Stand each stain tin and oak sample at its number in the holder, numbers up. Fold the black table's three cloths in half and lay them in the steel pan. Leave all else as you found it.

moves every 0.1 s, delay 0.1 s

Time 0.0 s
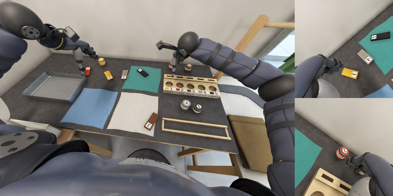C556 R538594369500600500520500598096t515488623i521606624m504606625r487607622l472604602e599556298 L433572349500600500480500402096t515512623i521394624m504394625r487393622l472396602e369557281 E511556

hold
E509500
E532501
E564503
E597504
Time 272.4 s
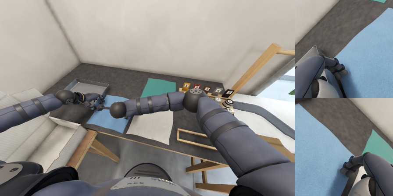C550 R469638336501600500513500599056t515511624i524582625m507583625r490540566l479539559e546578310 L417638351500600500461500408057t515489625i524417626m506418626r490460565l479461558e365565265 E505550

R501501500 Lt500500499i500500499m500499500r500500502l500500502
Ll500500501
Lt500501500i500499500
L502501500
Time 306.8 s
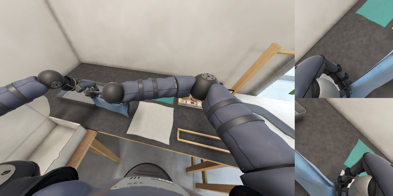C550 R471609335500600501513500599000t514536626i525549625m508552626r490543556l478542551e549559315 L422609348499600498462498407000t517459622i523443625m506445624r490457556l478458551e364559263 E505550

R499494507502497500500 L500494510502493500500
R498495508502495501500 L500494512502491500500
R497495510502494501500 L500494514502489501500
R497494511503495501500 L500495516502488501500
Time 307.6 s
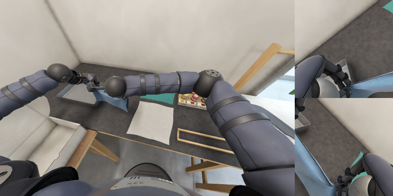C550 R468604343499600507499493600000t514536626i525549625m508552626r490543556l478542551e551555315 L422604360497600503491502400000t517459622i523444625m506445624r490457556l478458551e368566274 E505550

R497495511502494501500 L501495516502488501500
R497495511503494501500i495488495 L500495516502488501500
R497497511503494501500 L500497516502488501500
R497499511503495501500 L501499516502488501500
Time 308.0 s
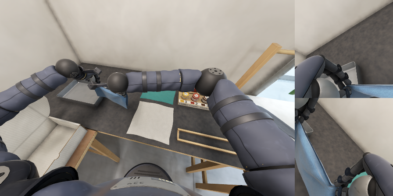C550 R466602349497599511490489599000t514536626i525549625m508552626r490543556l478542551e552554315 L422602367495600505509505401000t516459622i523444625m506445624r490457556l478458551e373569282 E505550

R497500511503495501500 L501500516502488502500
R497500511503494501500 L500500516503488502500
R498500511502494501500 L501500516503488501500e512503516
R498500510502494501500 L501500515502488501500
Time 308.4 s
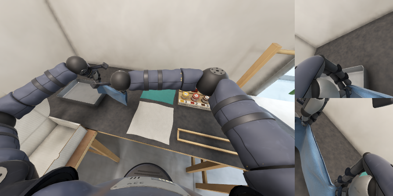C550 R465602354494599514481485597000t514536626i525549625m508551626r490543556l478542551e554554315 L422602374493599507527509404000t516459623i523444625m506445624r490457556l478458551e379572289 E505550

R497500510503494501500 L500499516502488501500
R497500511503495500500 L500500516502488501500
R497500511503495500500 L500500516502488501500m499509496
R497499511503494501500e502505500 L500500516502488501500
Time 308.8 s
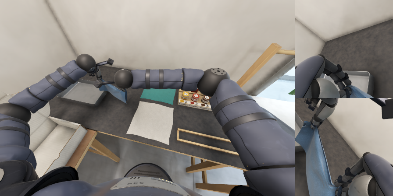C550 R463602359493598517474481595000t514536626i525549625m508551626r490543556l478542551e554555315 L422602381490599508544512411000t516459623i523444625m506445625r490457556l478458551e385574297 E505550

R498500511502494501500 L501500516502488501500
R498500511502494501500 L501499516503489502500
R497500511503494501500 L500500516503488502500i499510497
R497500510503494501500 L500500516502488501500
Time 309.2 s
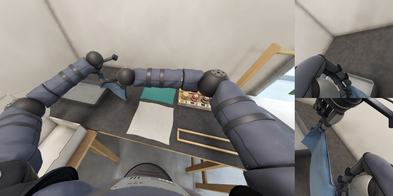C550 R462602364490597520465478591000t515536626i525550626m508551626r490543556l478542551e555556315 L422602388487599510559516421000t516459623i523444625m505445625r490457556l478458551e393575304 E505550

R497500510503494501500 L500499517502488501500t502484493
R497500511503494501500 L500499517502488501500t502483493m500510495
R497500511502494501500 L502501516502488501500i498509496
R497500511502495501500 L501500515503488501500
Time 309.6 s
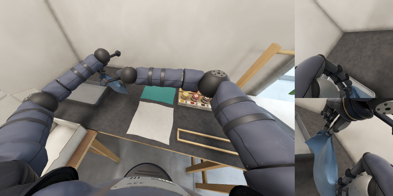C550 R460602369487596523458473587000t515538626i523544623m508552626r490543556l478542551e556557315 L422602396484598509572518433000t516460623i524445625m506446625r490457556l478458551e403575311 E505550

R497500511503495501500 L501500516503489501500
R497500510503494501500 L501499516502489501500
R497500510503495501500t503528489 L501500514502489501500
R498500509502496501500 L501500513502490501500
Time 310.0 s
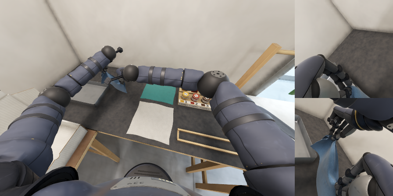C550 R459603374484595526451470582000t515538626i523544623m508552626r490543556l478542551e555557315 L422602403482598510583521448000t515460623i524445625m506445625r490457556l478458551e413573316 E505550

R498499507502496500500 L500500511502492501500
R498499505501497500500 L500499508501494501500
L500499504
hold
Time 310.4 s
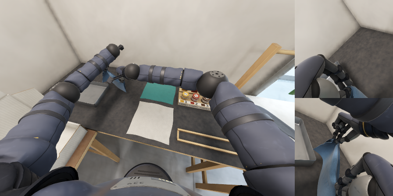C550 R458603377482595527447468579000t515538626i523544623m508552626r490543556l478542551e555557315 L422602407479597509588523458000t515460623i524445625m506445625r490457556l478458551e420572319 E505550

hold
hold
hold
hold
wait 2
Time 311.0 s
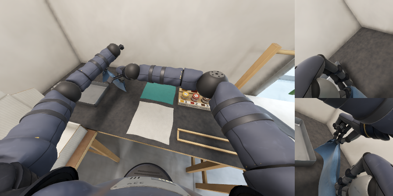C550 R458602377482595527447468579000t515538626i523544623m508552626r490543556l478542551e555557315 L422602407479597509588523457000t515460623i524445625m506445625r490457556l478458551e419572319 E505550

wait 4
B501500502
B504500511
B509500528
R498501501500499500500 L498501500 B515501544
L496502501500500499500 B519501556
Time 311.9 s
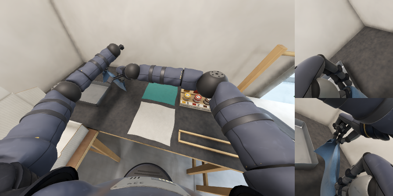C550 R458602377482595527447468578000t515538626i523544623m508552626r490543556l478542551e552557318 L422602407479597509588523458000t515460623i524445625m506445625r490457556l478458551e416572319 E505550

R496501501 L496502501 B521501563
B522501566
B521501563
L500499499 B518501555
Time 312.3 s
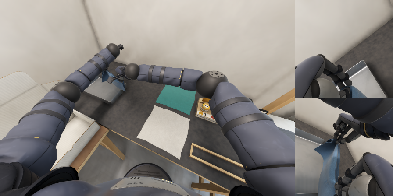C550 R457603377482595527447468578000t515538626i523544624m508552626r490543556l478542551e552557317 L422603407480597509588522457000t515460623i524445625m506445625r490457556l478458551e417572318 E505550

B514501543
R502499499 L501499499 B509500527
L503499499
R504499499 L505498499
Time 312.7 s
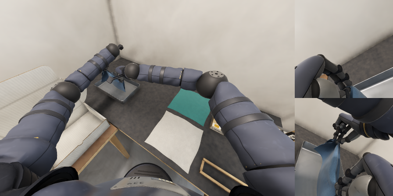C550 R458603377482595526447468578000t515538626i523544624m508552626r490543556l478542551e555557314 L422603407480598509588522457000t515460623i524445625m506445625r490457556l478458551e420572318 E505550

hold
hold
hold
hold
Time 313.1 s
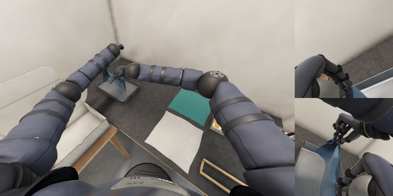C550 R458602377482595527447468578000t515538626i523544624m508552626r490543556l478542551e555557315 L422602407480597509588522457000t515460623i524445625m506445625r490457556l478458551e419572319 E505550

hold
hold
hold
hold
